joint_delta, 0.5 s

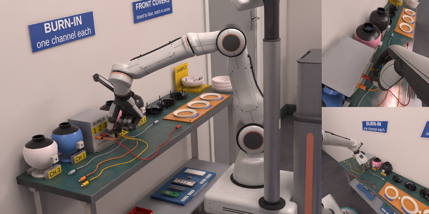R joints -22 5 107 -48 74 110, 599 121 850, 33 30 -90, 3 -95 -31, 0, tips 24 53 154, 27 78 156, 9 64 89, -14 61 79, -31 60 73. Torso joints 293. Base. Camera -492 1557 1537, 49 -82 -31, -87 -49 -7

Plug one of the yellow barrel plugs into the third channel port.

R504515480500503488500t502511494i502488494m500500500r500499500l500500500 B500500500
